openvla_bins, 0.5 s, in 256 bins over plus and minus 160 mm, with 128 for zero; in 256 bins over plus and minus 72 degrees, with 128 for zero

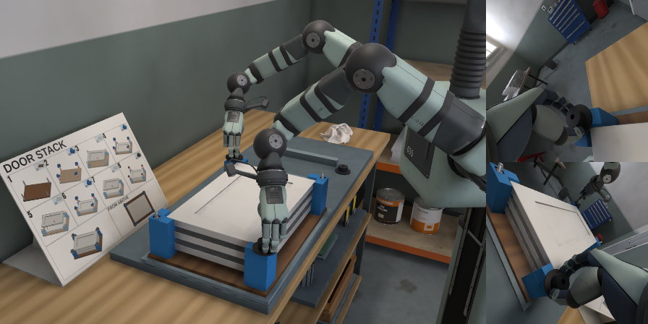R -22 -30 1446, -4 91 41, -15 40 -90, 30, tips 13 16 104, 20 58 105, 5 59 105, -8 33 55. L 50 165 1019, -3 92 40, -11 -40 91, 31, tips 13 -15 105, 20 -60 105, 5 -58 105, -8 -34 55. Base. Camera 716, 3 -91 -41

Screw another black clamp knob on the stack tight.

128 128 128 128 128 128 25 130 152 120 127 118 125 127 118 124 128 128 125 128 128 128 128 128 128 32 129 114 125 127 135 126 128 134 126 128 128 127 128 128 128
